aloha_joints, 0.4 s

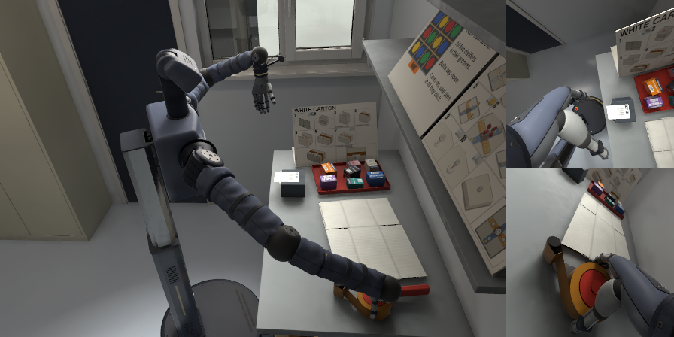R joints 56 63 -85 41 141 -65 -104, 489 -550 37, 0 0 -100, 52 86 0, 96, tips 15 -19 119, 21 114 118, 4 116 119, -12 119 114, -29 116 94. L joints 87 61 -63 107 99 -110 141, 469 262 379, 4 -67 -75, 4 -74 67, 96, tips 15 12 123, 21 -106 124, 4 -106 125, -13 -107 122, -28 -104 102. Torso joints 827. Base. Camera -38 -1146 1095, 22 79 -57, 94 -32 -8
[1.517, 1.071, -1.095, 1.875, 1.736, -1.920, 2.463, 1.00, 0.015, 0.012, 0.123, 0.021, -0.106, 0.124, 0.004, -0.106, 0.125, -0.013, -0.107, 0.122, -0.028, -0.104, 0.102, 0.970, 1.103, -1.476, 0.716, 2.468, -1.129, -1.809, 1.00, 0.015, -0.019, 0.119, 0.021, 0.114, 0.118, 0.004, 0.116, 0.119, -0.012, 0.119, 0.114, -0.029, 0.116, 0.094, 0.827, 0.000, 0.000, 0.000]

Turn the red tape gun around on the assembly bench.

[1.517, 1.071, -1.095, 1.875, 1.737, -1.920, 2.463, 1.00, 0.015, 0.012, 0.123, 0.021, -0.106, 0.124, 0.004, -0.106, 0.125, -0.013, -0.107, 0.122, -0.028, -0.104, 0.102, 0.964, 1.093, -1.474, 0.697, 2.474, -1.133, -1.820, 1.00, 0.015, -0.024, 0.116, 0.021, 0.118, 0.116, 0.004, 0.119, 0.118, -0.013, 0.120, 0.114, -0.029, 0.116, 0.094, 0.827, 0.000, 0.000, 0.000]
